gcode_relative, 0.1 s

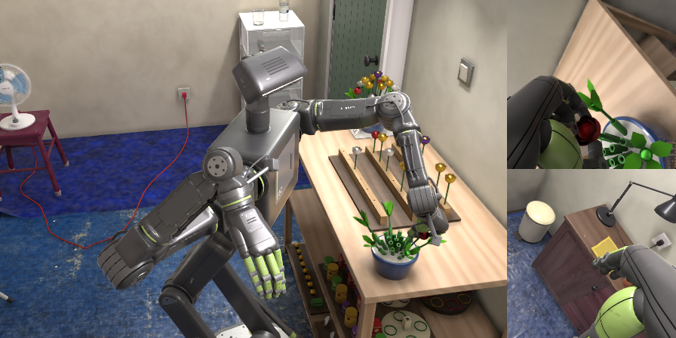R 201 -461 433, -1 0 -100, 82 -57 0, 96, tips 15 -12 123, 21 106 124, 4 106 125, -13 107 122, -28 104 102. L 480 81 180, -39 29 -87, -80 -57 17, 12, tips 17 -26 106, 18 -64 108, 6 -44 68, -10 -41 61, -21 -40 55. Base. Camera 472 -1177 1149, -31 79 -53, 93 36 -2

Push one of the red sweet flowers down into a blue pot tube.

T2 G91 G1 X0.0 Y0.3 Z-1.0 A0.0 B0.0 C0.0 S10.5
